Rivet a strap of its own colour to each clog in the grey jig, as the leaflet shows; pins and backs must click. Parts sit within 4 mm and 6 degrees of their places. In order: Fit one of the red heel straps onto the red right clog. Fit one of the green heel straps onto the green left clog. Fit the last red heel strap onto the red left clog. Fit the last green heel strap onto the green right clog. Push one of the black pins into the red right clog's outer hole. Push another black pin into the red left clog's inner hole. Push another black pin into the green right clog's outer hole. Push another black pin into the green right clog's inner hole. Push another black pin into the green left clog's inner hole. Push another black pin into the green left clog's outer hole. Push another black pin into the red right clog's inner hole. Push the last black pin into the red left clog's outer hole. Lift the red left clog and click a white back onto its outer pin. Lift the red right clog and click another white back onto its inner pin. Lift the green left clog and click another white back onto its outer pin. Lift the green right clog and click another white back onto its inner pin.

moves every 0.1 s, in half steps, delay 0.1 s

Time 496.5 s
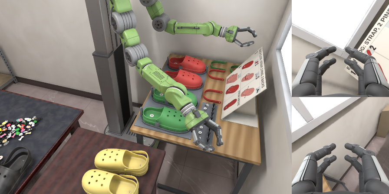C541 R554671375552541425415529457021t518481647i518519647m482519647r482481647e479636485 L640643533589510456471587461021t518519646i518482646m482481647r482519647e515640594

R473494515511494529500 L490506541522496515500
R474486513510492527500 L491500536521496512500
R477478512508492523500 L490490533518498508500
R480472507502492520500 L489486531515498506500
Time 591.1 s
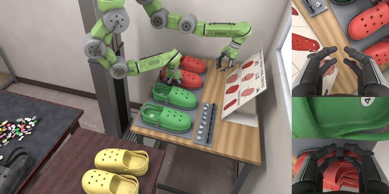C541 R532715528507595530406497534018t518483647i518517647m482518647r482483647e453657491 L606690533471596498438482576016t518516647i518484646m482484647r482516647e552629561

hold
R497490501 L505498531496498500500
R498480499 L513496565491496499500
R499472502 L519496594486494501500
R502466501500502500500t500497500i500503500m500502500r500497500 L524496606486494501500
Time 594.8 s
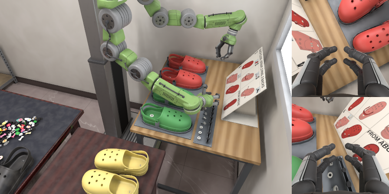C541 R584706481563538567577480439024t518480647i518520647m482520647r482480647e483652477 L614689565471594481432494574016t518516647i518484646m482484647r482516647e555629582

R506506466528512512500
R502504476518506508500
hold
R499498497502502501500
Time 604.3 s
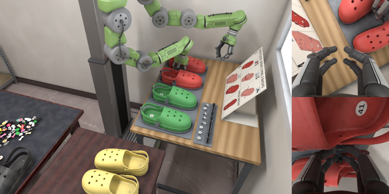C541 R547715569495594535407483532000t518494646i518507646m482512647r482488647e483659507 L614689565471594481432494574016t518516647i518484646m482484647r482516647e555629581

R500498504
R500500507
R500500507
R500498507
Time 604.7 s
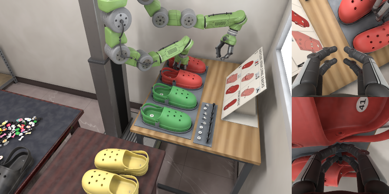C541 R547715571495594535407483532000t518494646i518507646m482512647r482488647e484658508 L614689565471594481432494574016t518516647i518484646m482484647r482516647e555629581

R500496507
R500498507
R497500498
hold
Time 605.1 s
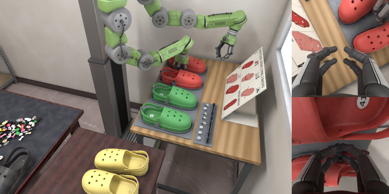C541 R548715572495594535407483532000t518494646i518507646m482512647r482488647e485658509 L614689565471594481432494574016t518516647i518484646m482484647r482516647e555629581

hold
R498496499
hold
hold
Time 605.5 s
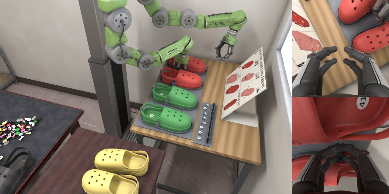C541 R547715571495594535407483532000t518494646i518507646m482512647r482488647e485658509 L614689565471594481432494574016t518516647i518484646m482484647r482516647e555629581

R498500496
R495500493
R494498490
R494496490
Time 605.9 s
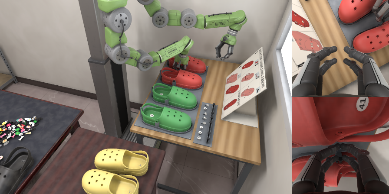C541 R547715571495594535407483532000t518494646i518507646m482512647r482488647e484658509 L614689565471594481432494574016t518516647i518484646m482484647r482516647e555629581

R494494490499502502500
R496490491
R501482494
R504472498
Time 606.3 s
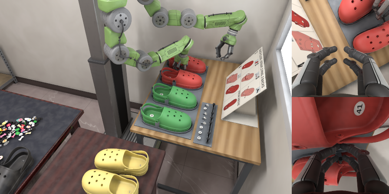C541 R547713569494594534407482533000t518494646i518507646m482512647r482488647e484658508 L614689565471594481432494574016t518516647i518484646m482484647r482516647e555629581

R504462500
R503460499
R503468499
R500480500
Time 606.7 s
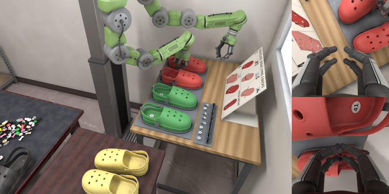C541 R548706569495594534407483533000t518494646i518507646m482512647r482488647e485656508 L614689565471594481432494574016t518516647i518484646m482484647r482516647e555629581

R500488500
hold
hold
hold
R496512500
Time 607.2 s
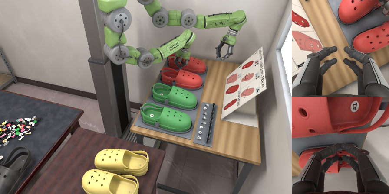C541 R548704569494594534407482533000t518494646i518507646m482512647r482488647e485655508 L614689565471594481432494574016t518516647i518484646m482484647r482516647e555629581

R494526499
R492536498
R491536499
R491532499
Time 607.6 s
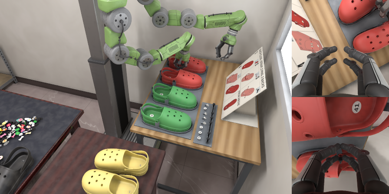C541 R548709569494594534407482533000t518494646i518507646m482512647r482488647e485656508 L614689565471594481432494574016t518516647i518484646m482484647r482516647e555629581

R494522499
R496514500
R497506501
R498502499
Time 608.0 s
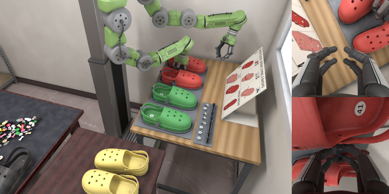C541 R547714569494594534407482533000t518494646i518507646m482512647r482488647e484658508 L614689565471594481432494574016t518516647i518484646m482484647r482516647e555629581

hold
hold
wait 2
R498498503
R499498506
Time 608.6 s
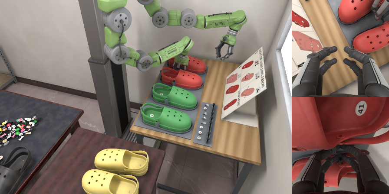C541 R547715569494594534407482533000t518494646i518507646m482512647r482488647e484658508 L614689565471594481432494574016t518516647i518484646m482484647r482516647e555629581

R499500506
R499500506
R500498507
R500498507
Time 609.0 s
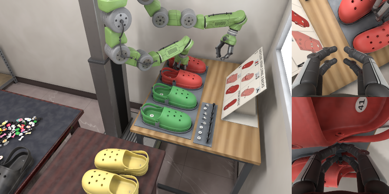C541 R547715571494594534407482533000t518494646i518507646m482512647r482488647e484658509 L614689565471594481432494574016t518516647i518484646m482484647r482516647e555629581

R500498507
R500498507
R501498505
R500498504
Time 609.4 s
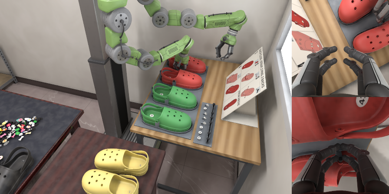C541 R548715572494594534407482533000t518494646i518507646m482512647r482488647e485657510 L614689565471594481432494574016t518516647i518484646m482484647r482516647e555629581

R498498503
R499498502
hold
hold
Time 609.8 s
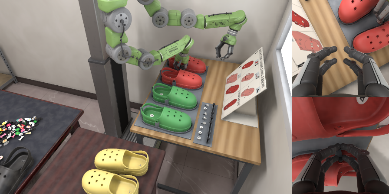C541 R548715573494594534407482533000t518494646i518507646m482510647r482490646e486657510 L614689565471594481432494574016t518516647i518484646m482484647r482516647e555629581

hold
Ri500496499m500497499
hold
hold
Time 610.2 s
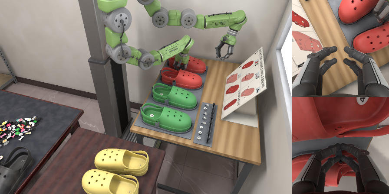C541 R548715573494594534407482533000t518494646i518507646m482507646r482493645e486657510 L614689565471594481432494574016t518516647i518484646m482484647r482516647e555629581

Rm500497499
Rt500503499r500502500
Ri500496498
hold
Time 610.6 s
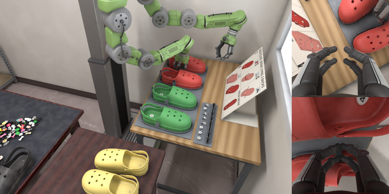C541 R548715573494594534407482533000t518494646i518507646m482507646r482493645e486657510 L614689565471594481432494574016t518516647i518484646m482484647r482516647e555629581

Rr500503499
Rm500497499
hold
hold
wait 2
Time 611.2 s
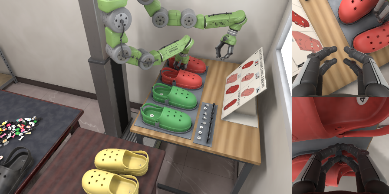C541 R548715573494594534407482533000t518494646i518507646m482507646r482493645e486657510 L614689565471594481432494574016t518516647i518484646m482484647r482516647e555629581

hold
hold
hold
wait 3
Rt500502499
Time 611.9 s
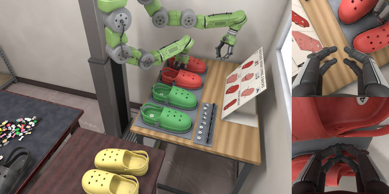C541 R548715573494594534407482533000t518494646i518507646m482507646r482493645e486657510 L614689565471594481432494574016t518516647i518484646m482484647r482516647e555629581

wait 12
Ri500497499
hold
hold
hold
hold
Rt500499499i500500499m500500499r500499500
Rt500493500i500506500m500506501r500494501
Rt500489500i500511500m500510501r500490501
Rt500490501i500510501m500510501r500490501
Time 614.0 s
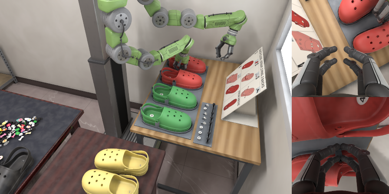C541 R548715573494594534407482533003t518490646i518509646m482509646r482491646e486657510 L614689565471594481432494574016t518516647i518484646m482484647r482516647e555629581

Rm500509501r500491501
Rt500498500m500504500r500496500
R497500498m500501500r500499500
Rm500499500r500501500
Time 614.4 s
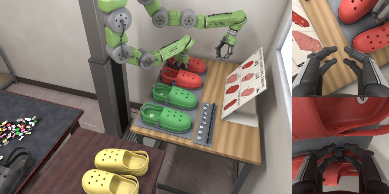C541 R548715573494594534407482533019t518482646i518517647m482519647r482482646e486657510 L614689565471594481432494574016t518516647i518484646m482484647r482516647e555629581

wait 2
R498490499
R498480499
R498470499
R500464496t500498500i500503500m500502500r500498500
